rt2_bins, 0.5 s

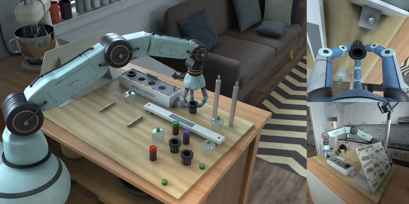R 597 -294 57, 1 0 -100, 95 -32 1, 40, tips 0 -29 146, 23 14 146, -24 14 146. Base. Camera -524 -929 889, 67 51 -54, 60 -80 0

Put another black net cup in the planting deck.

0 129 151 178 128 128 128 210 128 128 128 128 128 128 128 128 128 128 128 128
